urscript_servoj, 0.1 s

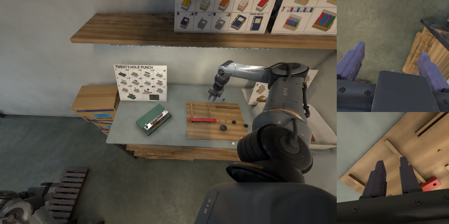R joints 90 97 -120 75 -62 7 -21, 240 -722 104, 0 1 -100, -100 -2 0, 26. L joints 34 6 -3 74 21 -109 15, 604 303 151, 0 0 -100, 58 -82 0, 94. Torso joints 573. Base. Camera 200 -57 812, 30 -44 -85, -82 -57 0
servoj([1.5788, 1.6932, -2.0886, 1.3156, -1.0774, 0.1301, -0.3623]) # right
rq_move(183) # right
servoj([0.5997, 0.1077, -0.0591, 1.2932, 0.3679, -1.9105, 0.2533]) # left
rq_move(0) # left
set_torso([0.573])
set_base([0.000, 0.000, 0.0000])

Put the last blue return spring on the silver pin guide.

servoj([1.5266, 1.6612, -2.1386, 1.1122, -1.0067, 0.2637, -0.5156]) # right
servoj([0.6005, 0.1077, -0.0599, 1.2931, 0.3678, -1.9117, 0.2539]) # left
